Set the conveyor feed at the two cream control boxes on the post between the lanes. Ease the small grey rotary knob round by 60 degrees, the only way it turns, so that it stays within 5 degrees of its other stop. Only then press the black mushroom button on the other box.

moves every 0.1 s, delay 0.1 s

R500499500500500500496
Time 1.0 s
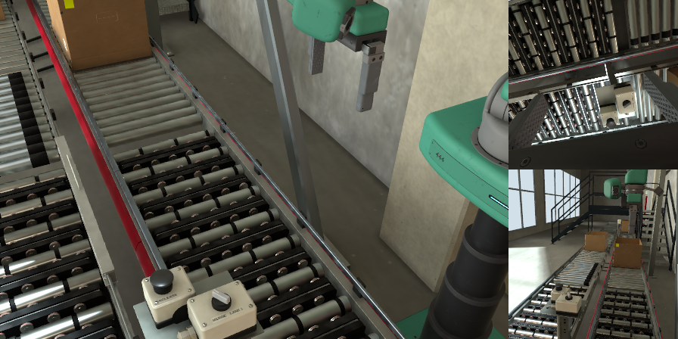C537 R531585412500600500544500410110e579502443

R498501498500502500500
R494506494500504500487
R487514487500508500500
R480521480500513500476
R476528475500517500500
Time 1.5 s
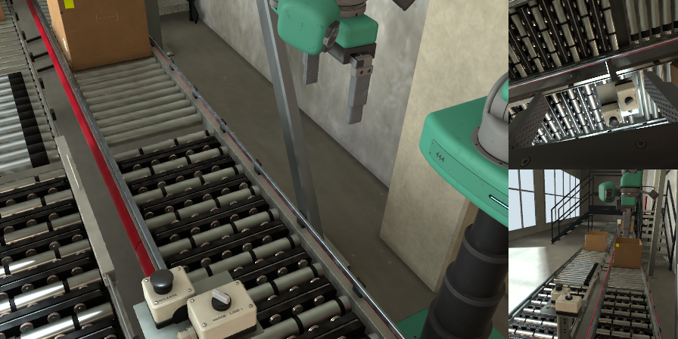C537 R527589408500600500537500407107e576504440

R473532472500519501482
R471533471500520501500
R470533470499520501489
R471534471499520501500
R472534471500520501489
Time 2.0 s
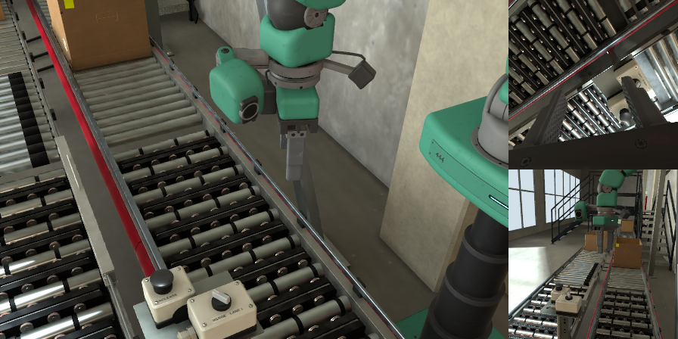C537 R513604395501600501506500400063e560515423

R472535471500520501500
R472536473499520501489
R473537475499520501500
R473538476499520501489
R476537478500519501500
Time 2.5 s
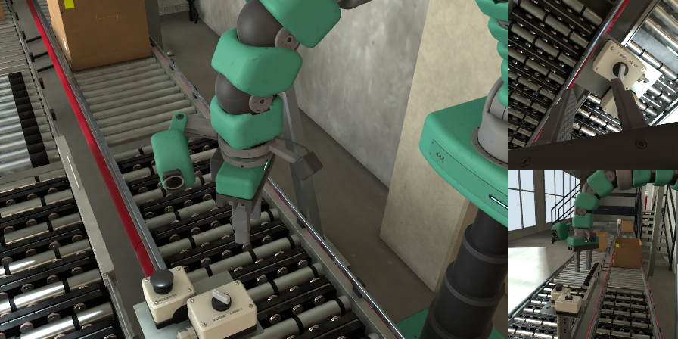C537 R497625379501600501467501406030e545533408

R479534482500517502500
R486528487499513502500
R491519492499509501500
R495509496499505501500
hold
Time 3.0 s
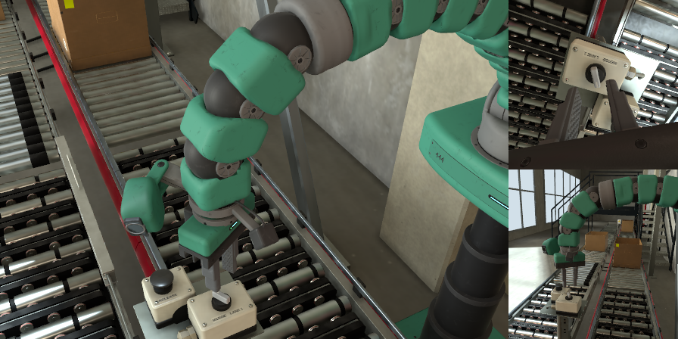C537 R488639372500600500446500416030e536549400

hold
hold
R500499500
hold
hold
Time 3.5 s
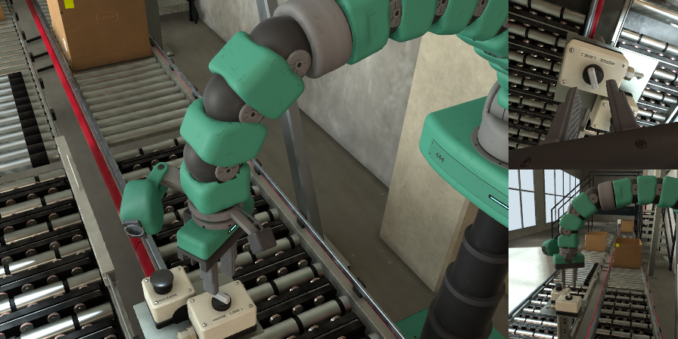C537 R488640371500600500445500416030e536549400

R501498501
hold
R501498500
hold
hold
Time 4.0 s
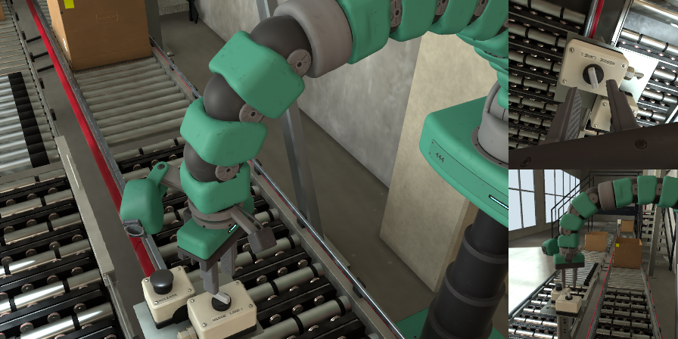C537 R488640371500600500445500416030e536549400

R501505500500501500500
R500511499
R500516499
R501516500
R502512501500501500500
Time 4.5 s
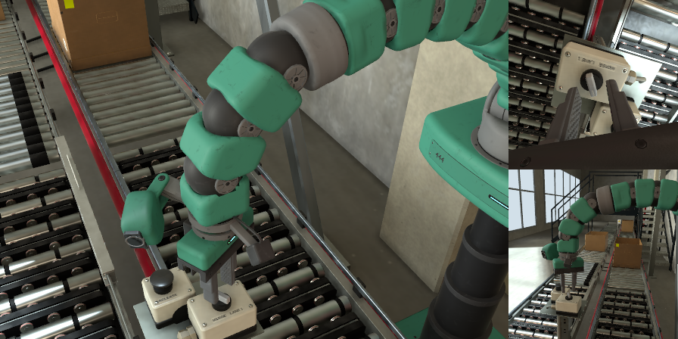C537 R488646371500600500444500417030e535552399

R501507501
R500502500
hold
R500498500500500500478
hold
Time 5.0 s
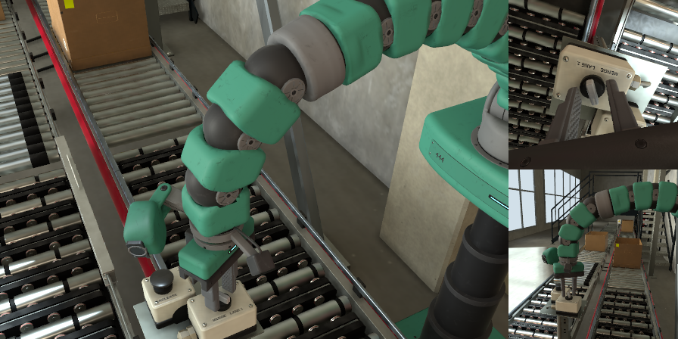C537 R488649371500600500444500417030e534555398

hold
hold
R500498499500500500497
hold
R500498499500500501506
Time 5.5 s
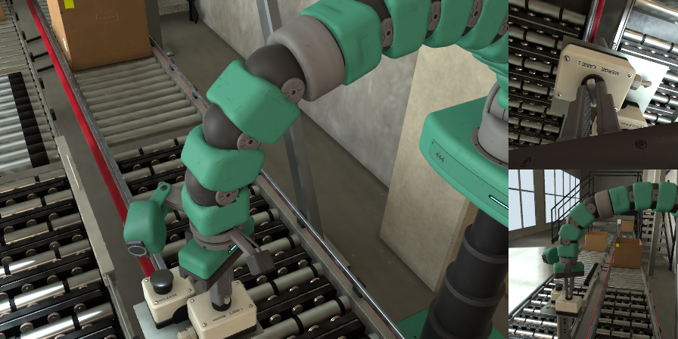C537 R488649371501600500443501418008e534555398

R500498499500504501500
R500498499500509500500
R500498499500517500500
R500498499500524500500
R500498499500528501500
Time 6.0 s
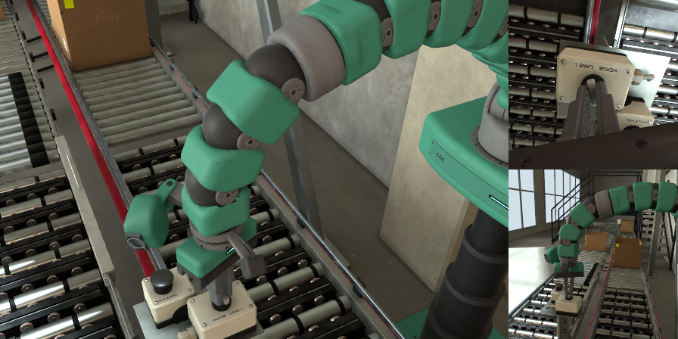C537 R488649371501600500430501429008e534555398

R500498499500530501500
R500498499500531500500
R500498499500530500500
R500498499500529500500
R500498499500527500500
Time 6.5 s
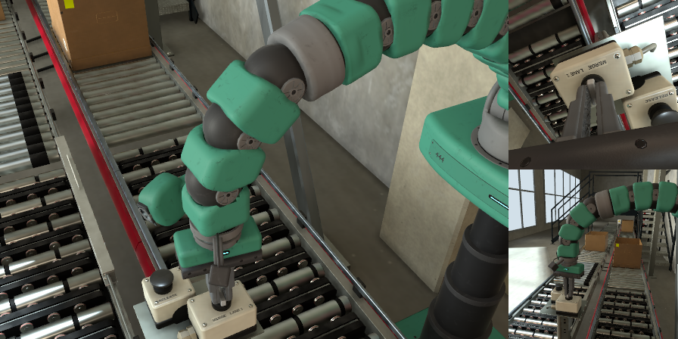C537 R488649371500600500403501474008e534555398

R500498499500523500500
R500498499500519500500
R500498499500513500500
R500498499500509500500
hold
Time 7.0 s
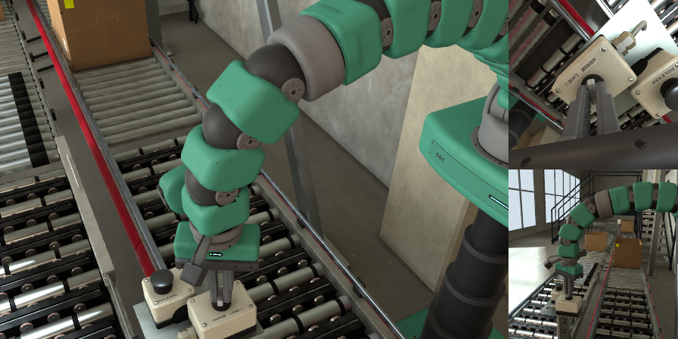C537 R488649371501600500400501507008e534555398

hold
hold
R501499500500500500500
hold
hold
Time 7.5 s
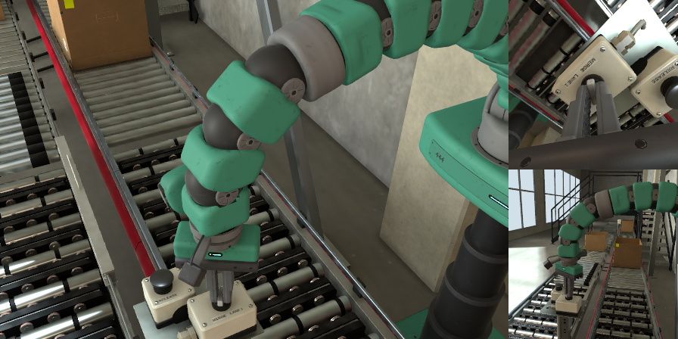C537 R488649371500600500400500508008e534555398

hold
R501499500500500500500
hold
hold
hold
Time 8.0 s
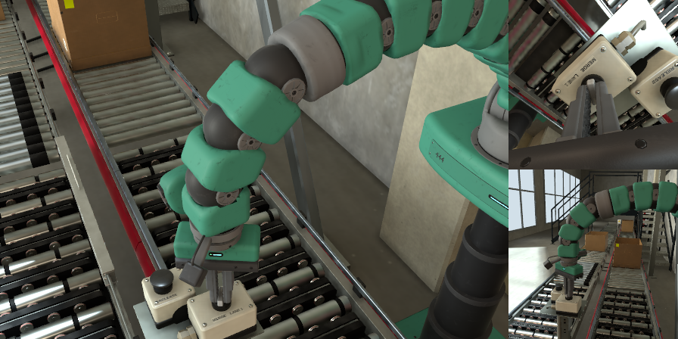C537 R488649371500600500400500507008e534555398

R501499500500501500521
hold
hold
R500498501
R500496501500501500500
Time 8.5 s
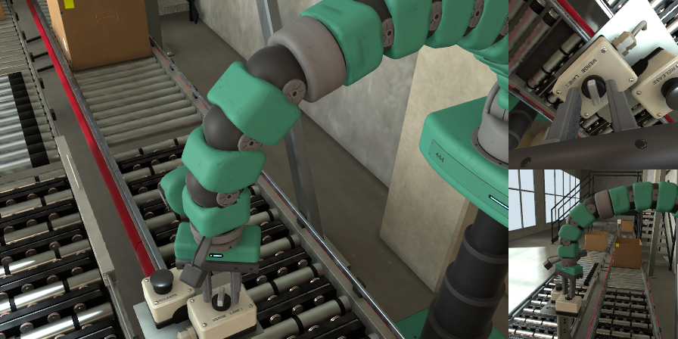C537 R488649371500600500400500507029e534555398

R498490501500503500500
R495483502
R486479505
R477479509500500500471
R468485512
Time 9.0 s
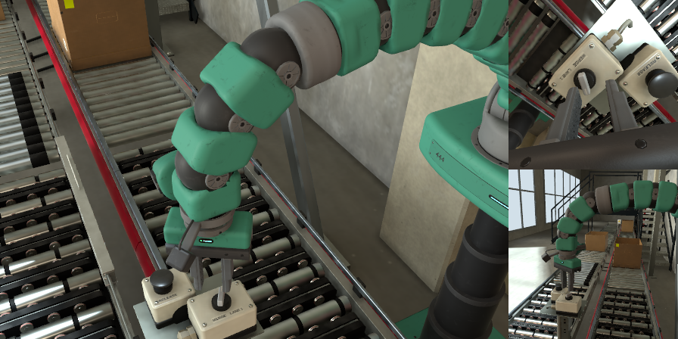C537 R484642372500600500400500510029e533553399

R466492513
R466502512
R468507511
R479512509
R488512505
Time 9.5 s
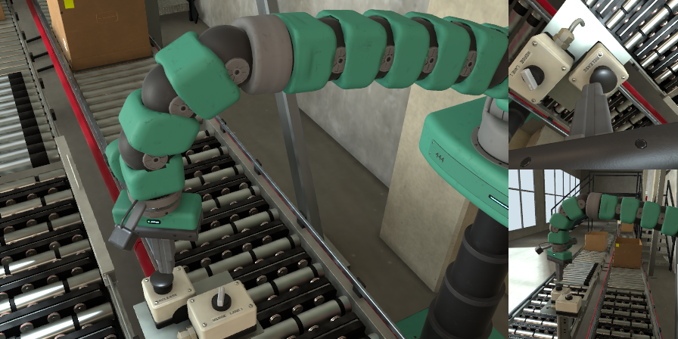C537 R467641379500600500401500510000e522565401

R497507501
hold
hold
hold
R500502500
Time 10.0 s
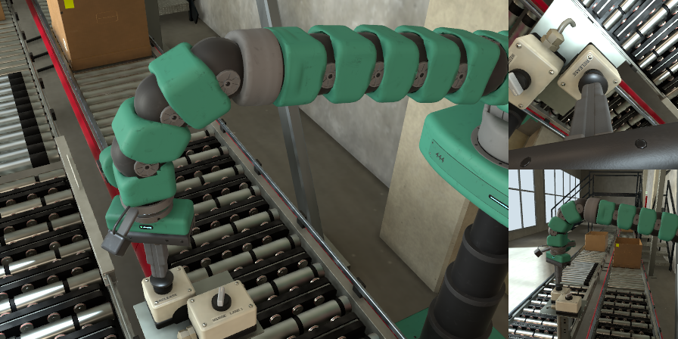C537 R465644379500600500400500510000e520570402

R501505500
R501508501
R501508501
R501507501
R501507500
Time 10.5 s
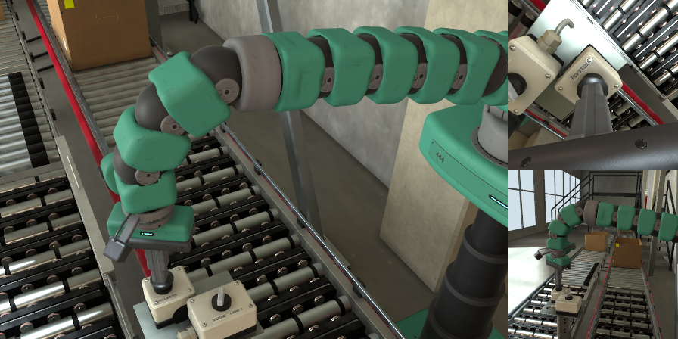C537 R465647379500600500400500510000e520571402

R501506500
R501507500
hold
hold
R501506500
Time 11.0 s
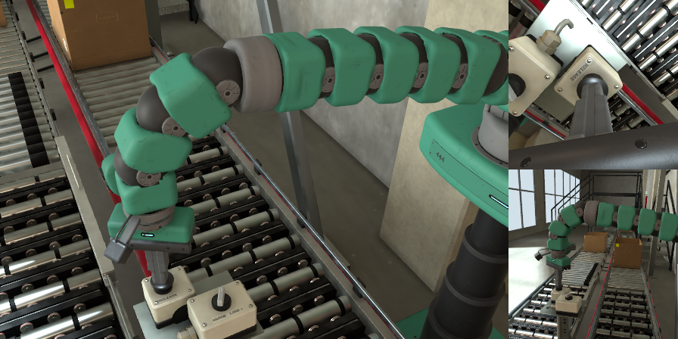C537 R465648379500600500400500510000e520571402

R501501500
R502493501
R506479502
R510467505500500500540
R516459508500500500540
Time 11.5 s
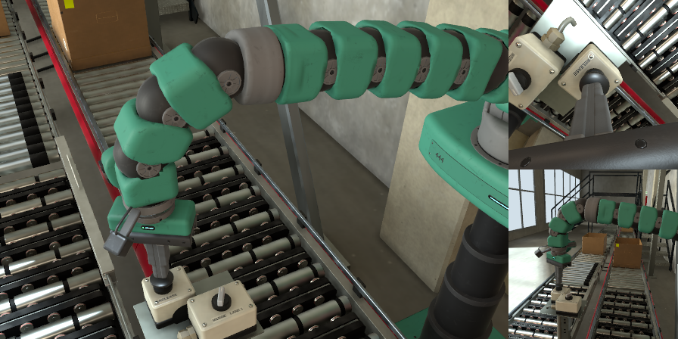C537 R466645379500600500400500510000e521569402

R521459510500500500540
R526461512500500500540
R527466513500500500540
R522475511500500499540
R516482508
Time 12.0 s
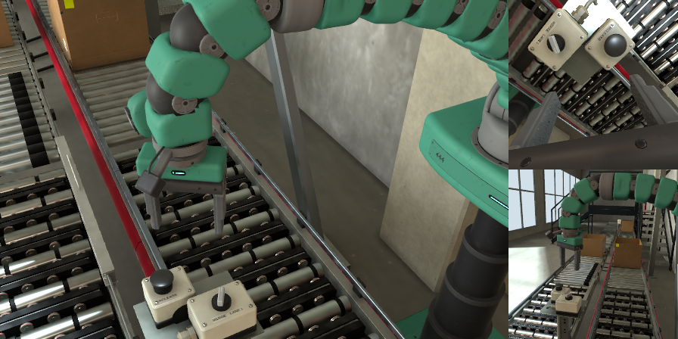C537 R477626384499600500401499510080e531546408

R508491505
R504495502
hold
hold
hold
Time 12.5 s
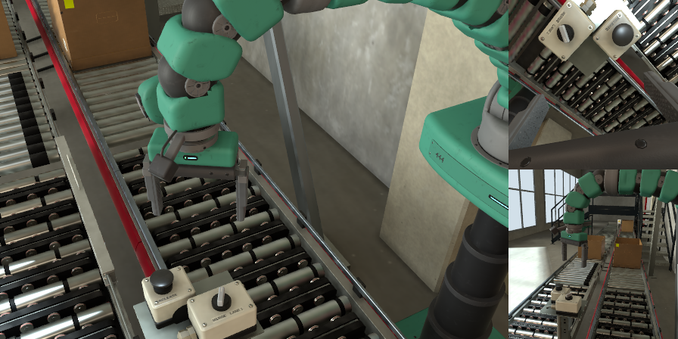C537 R481621387500600500401500510109e534540411

hold
hold
hold
hold
hold
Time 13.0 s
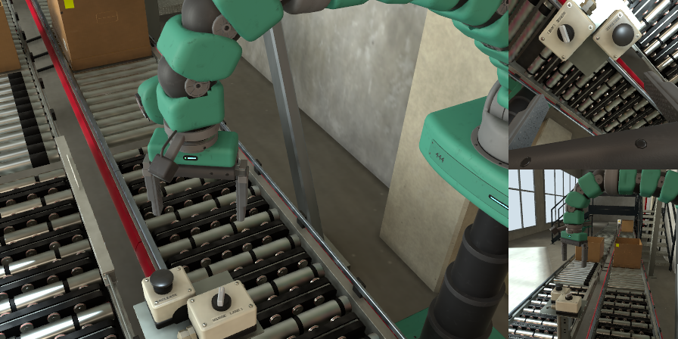C537 R481621386500600500400500510109e534541410

hold
hold
hold
hold
hold
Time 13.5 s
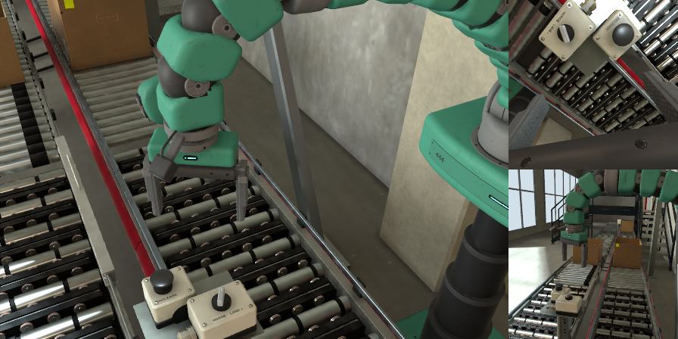C537 R481621386500600500401500510109e534541410

hold
hold
hold
hold
hold
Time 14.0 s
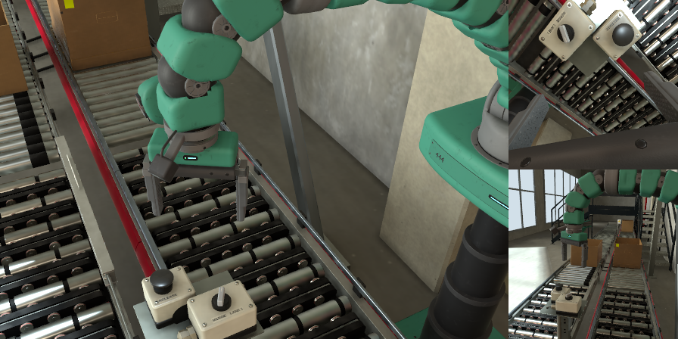C537 R481621386500600500401500510109e534541410

done
